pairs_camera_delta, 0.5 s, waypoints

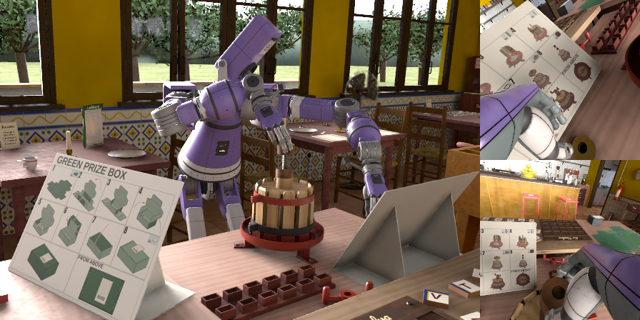R 141 -42 1502, 38 89 24, 10 22 -97, 44, tips 15 15 124, 24 75 125, 6 74 126, -10 43 56. L 427 182 1583, -3 97 22, -10 -22 97, 30, tips 15 -24 125, 23 -69 125, 6 -69 125, -10 -40 66. Base. Camera 616, 3 -98 -22

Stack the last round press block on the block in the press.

R: position x=+0 y=+11 z=+2 grip=-15 thumb thumb_x=+1 thumb_y=+19 thumb_z=-3 index index_x=-1 index_y=-10 index_z=-2 middle middle_x=+0 middle_y=-9 middle_z=-2 ring ring_x=+0 ring_y=+0 ring_z=+0 | L: position x=+0 y=+0 z=+0 grip=+1 thumb thumb_x=+0 thumb_y=+0 thumb_z=+0 index index_x=-1 index_y=+1 index_z=+0 middle middle_x=-1 middle_y=+0 middle_z=-1 ring ring_x=+0 ring_y=+0 ring_z=-1 | base forward=+0 left=+0 turn_left=+0.0
